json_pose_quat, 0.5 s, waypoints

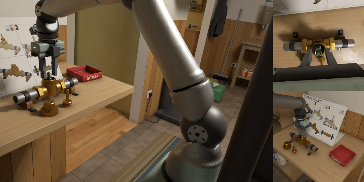R 627 20 984, 0 0 -100, 3 -100 0, 39. Camera -68 549 1297, 47 -80 -38, -83 -54 12
{"arm": {"position": [0.627, 0.020, 0.984], "rotation": [0.001, 1.000, 0.015, -0.002], "gripper": 0.039}}

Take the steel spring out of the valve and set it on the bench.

{"arm": {"position": [0.627, 0.020, 0.981], "rotation": [0.001, 1.000, 0.015, -0.001], "gripper": 0.014}}
